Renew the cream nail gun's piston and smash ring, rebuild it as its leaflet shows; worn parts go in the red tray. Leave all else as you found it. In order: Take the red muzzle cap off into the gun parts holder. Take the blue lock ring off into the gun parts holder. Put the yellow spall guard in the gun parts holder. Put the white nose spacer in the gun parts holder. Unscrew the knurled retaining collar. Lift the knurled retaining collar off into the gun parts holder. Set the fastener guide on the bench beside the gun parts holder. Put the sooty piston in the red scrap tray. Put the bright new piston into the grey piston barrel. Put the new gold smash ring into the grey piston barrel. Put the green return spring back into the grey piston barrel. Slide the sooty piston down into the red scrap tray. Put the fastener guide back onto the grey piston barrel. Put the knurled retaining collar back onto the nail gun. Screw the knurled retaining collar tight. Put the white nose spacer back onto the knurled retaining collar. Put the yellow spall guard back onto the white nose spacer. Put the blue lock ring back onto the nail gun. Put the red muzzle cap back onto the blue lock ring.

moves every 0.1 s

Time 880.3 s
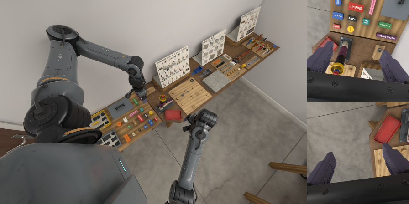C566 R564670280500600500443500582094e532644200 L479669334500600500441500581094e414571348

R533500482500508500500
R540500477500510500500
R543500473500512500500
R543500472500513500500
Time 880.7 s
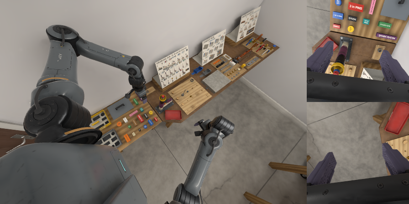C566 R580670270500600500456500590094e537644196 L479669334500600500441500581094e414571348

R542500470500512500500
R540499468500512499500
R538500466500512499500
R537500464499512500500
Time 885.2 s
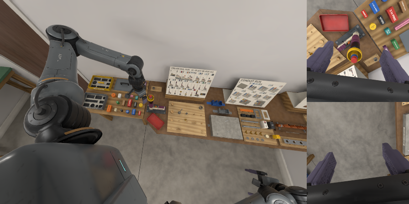C565 R633668212500600500517500599094e555641177 L477667334500600500439500579094e411569345

B551447561
B550448560
B551448560
B550449559
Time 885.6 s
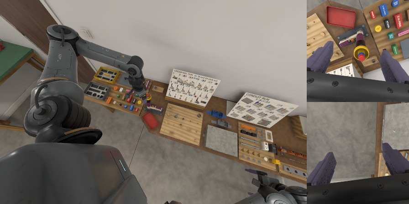C566 R633671212500600500518500598094e555644177 L478670334500600500439500579094e412572346

B549449558
B547450557
B546452556
B545453553
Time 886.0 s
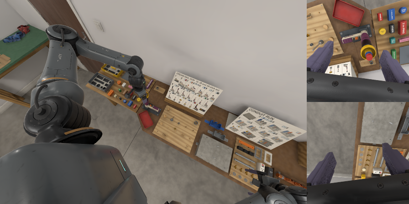C566 R636666212500600500519500598094e557640178 L483665336500600500440500580094e417567349

B544455551
B542456550
B539459548
B537461545
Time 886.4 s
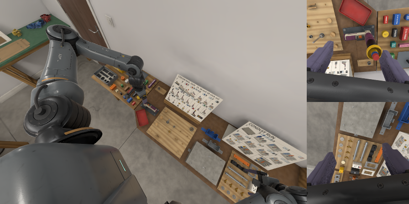C566 R626668208500600500521500598094e551642177 L476667335500600500442500581094e411569348

B535463542
B533465539
B530467536
B527470533
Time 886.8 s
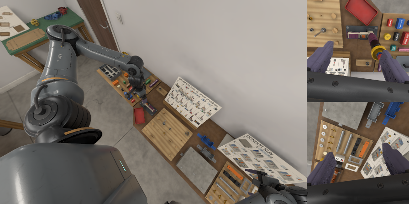C566 R639673212500600500517500599094e561647177 L483672333500600500438500579094e417574344

B524473530
B522476527
B519479524
B516482520
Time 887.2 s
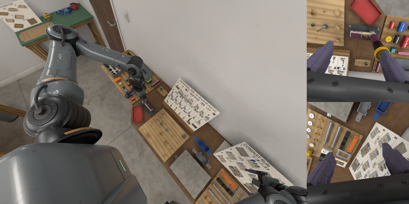C566 R632669211500600500520500598094e553643178 L480669336500600500441500580094e414571349

B513486516
B510489513
B507492509
B504495505
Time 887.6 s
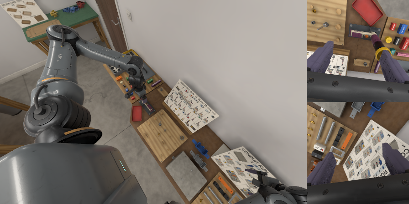C567 R629671202500600500520500598094e550645169 L477670328500600500441500581094e412572341

hold
hold
hold
L501500500
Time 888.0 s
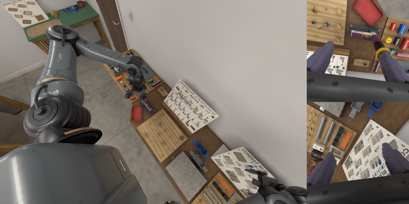C566 R630668205500600500521500598094e551642173 L479667332500600500441500581094e413569346

L506501500501501499500
L513502500502502497500
L521503500503503495500
L529505498504503493500
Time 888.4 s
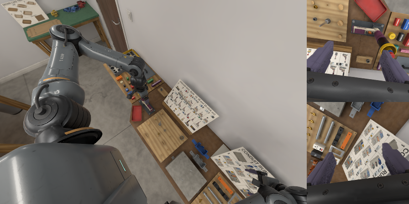C566 R630668205500600500521500598094e551642173 L484668332504600503444500583094e416570347

L536505496505504491500e516510504
L544505492505504489500e519514504
L551505487505504487500e523516504
L558503482505504485500e527518503
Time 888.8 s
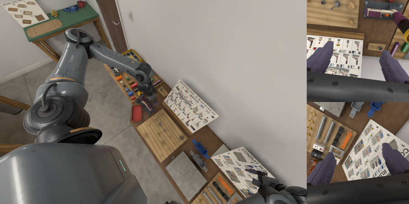C566 R630668205500600500521500598094e551642173 L503670328521597509449503586094e426575349

L561502476504502483500e527523501
L564500470503500481500e528528498
L565496464501498480500e529532494
L564492459499495480500e528537491
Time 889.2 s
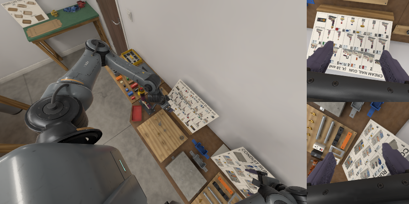C566 R631669210500600500519500598094e552643176 L531672319546588514450512586094e438588350

L559489457498492480500e526542486
L553486457496488481500e524546481
L546484459493484482500e520548475
L538484464490480485500e517549470
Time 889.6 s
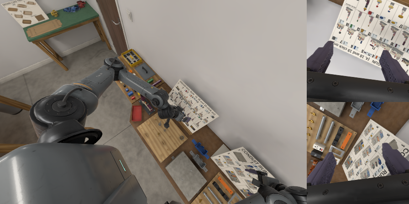C566 R630668205500600500521500598094e551642173 L555665297566573518443532575094e450607339

L527487470488476489500e514548466
L517491476487474492500e509546461
L506497481485472496500e505543458
L496503485483471501500e503539456
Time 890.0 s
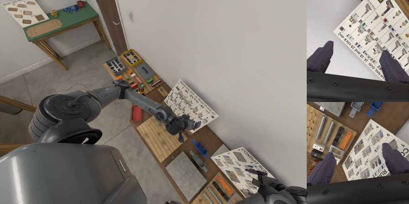C566 R630668205500600500521500598094e551642173 L563661286564571530424552540094e454629322

L489508487483471505500e502533455
L482514487483472508500
L475519485482474510500
L471520484482475512500
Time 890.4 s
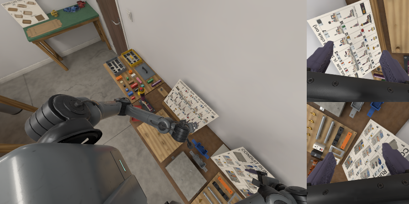C566 R630668205500600500521500598094e551642173 L555667280541586531412546490094e453643300

L469520482482478514500e493517459
L469519481483480514500e493513463
L471516481485483513500e493510466
L474513481486486512500e494507470
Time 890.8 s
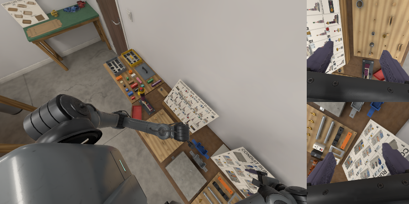C566 R630668205500600500521500598094e551642173 L542675272515598515414520454094e450649283

L478510482488489510500
L483507485491491508500
L488505490494494506500
L493503495497497503500
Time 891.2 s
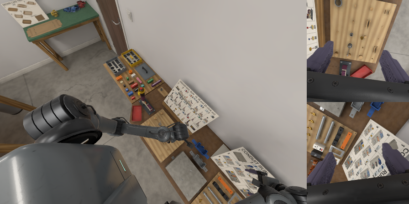C566 R630668205500600500521500598094e551642173 L534679265501600501420502440094e448650274

L498501498499499501500
hold
hold
hold
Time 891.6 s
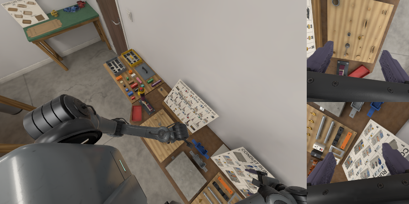C566 R630668205500600500521500598094e551642173 L533679265500600500420500439094e447650274

L493500511
L487500523
L480500535
L476500543
